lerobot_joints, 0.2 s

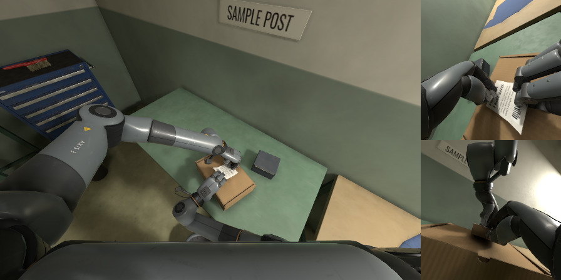R joints 5 -3 -67 57 -78 -114 133, 405 -41 117, 67 -53 -52, 20 -54 82, 0, tips 17 41 123, 24 54 124, 6 54 125, -13 49 121. L joints 75 29 -100 93 101 -24 -34, 456 -106 109, 0 -4 -100, 14 99 -4, 0, tips 16 -41 123, 24 -52 124, 6 -51 125, -13 -51 121. Torso joints 802. Base. Head 0 52. Camera 125 0 750, 61 0 -79, 0 -100 0
{"right_j1.pos": 5.1, "right_j2.pos": -3.3, "right_j3.pos": -66.7, "right_j4.pos": 57.2, "right_j5.pos": -78.1, "right_j6.pos": -114.5, "right_j7.pos": 133.2, "right_grip.pos": 0, "right_thumb_x.pos": 16.6, "right_thumb_y.pos": 41.2, "right_thumb_z.pos": 122.8, "right_index_x.pos": 24.1, "right_index_y.pos": 53.6, "right_index_z.pos": 123.7, "right_middle_x.pos": 5.6, "right_middle_y.pos": 53.7, "right_middle_z.pos": 124.5, "right_ring_x.pos": -12.7, "right_ring_y.pos": 48.6, "right_ring_z.pos": 120.5, "left_j1.pos": 75.2, "left_j2.pos": 29.2, "left_j3.pos": -100.3, "left_j4.pos": 92.5, "left_j5.pos": 100.9, "left_j6.pos": -24.0, "left_j7.pos": -34.5, "left_grip.pos": 0, "left_thumb_x.pos": 16.4, "left_thumb_y.pos": -40.9, "left_thumb_z.pos": 123.1, "left_index_x.pos": 23.9, "left_index_y.pos": -52.1, "left_index_z.pos": 124.4, "left_middle_x.pos": 5.6, "left_middle_y.pos": -50.6, "left_middle_z.pos": 124.5, "left_ring_x.pos": -12.9, "left_ring_y.pos": -51.2, "left_ring_z.pos": 121.0, "t1.pos": 802.3, "forward.pos": 0.0, "left.pos": 0.0, "turn_left.pos": 0.0, "pan.pos": 0.0, "tilt.pos": 52.1}

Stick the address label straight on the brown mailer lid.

{"right_j1.pos": 5.2, "right_j2.pos": -3.4, "right_j3.pos": -66.7, "right_j4.pos": 57.1, "right_j5.pos": -78.1, "right_j6.pos": -114.5, "right_j7.pos": 133.2, "right_grip.pos": 0, "right_thumb_x.pos": 17.6, "right_thumb_y.pos": 46.9, "right_thumb_z.pos": 120.9, "right_index_x.pos": 24.1, "right_index_y.pos": 49.5, "right_index_z.pos": 122.1, "right_middle_x.pos": 5.6, "right_middle_y.pos": 50.2, "right_middle_z.pos": 122.8, "right_ring_x.pos": -12.6, "right_ring_y.pos": 48.7, "right_ring_z.pos": 120.5, "left_j1.pos": 74.9, "left_j2.pos": 29.0, "left_j3.pos": -100.3, "left_j4.pos": 92.2, "left_j5.pos": 100.8, "left_j6.pos": -24.0, "left_j7.pos": -34.6, "left_grip.pos": 0, "left_thumb_x.pos": 16.9, "left_thumb_y.pos": -44.1, "left_thumb_z.pos": 122.1, "left_index_x.pos": 24.0, "left_index_y.pos": -49.4, "left_index_z.pos": 123.5, "left_middle_x.pos": 5.6, "left_middle_y.pos": -49.6, "left_middle_z.pos": 123.5, "left_ring_x.pos": -13.4, "left_ring_y.pos": -51.0, "left_ring_z.pos": 121.0, "t1.pos": 802.3, "forward.pos": 0.0, "left.pos": 0.0, "turn_left.pos": 0.0, "pan.pos": 0.1, "tilt.pos": 52.1}
